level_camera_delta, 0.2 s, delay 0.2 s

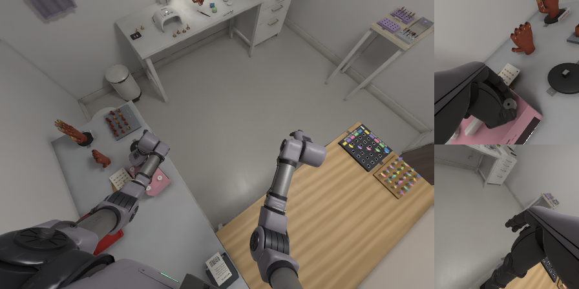R 337 737 279, 0 100 0, 38 0 93, 96, tips 15 -12 123, 26 105 124, 5 106 125, -16 106 122, -40 102 103. L -410 919 269, 0 100 1, 91 -1 41, 16, tips 15 -29 124, 22 -61 125, 5 -59 125, -12 -42 56, -28 -40 50. Base. Camera 1052, 0 93 36, 100 0 0

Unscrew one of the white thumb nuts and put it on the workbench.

R500500500500500500500 L501499498498416500485t502487497i499507498m500507497r500500500l500501501 B500500500
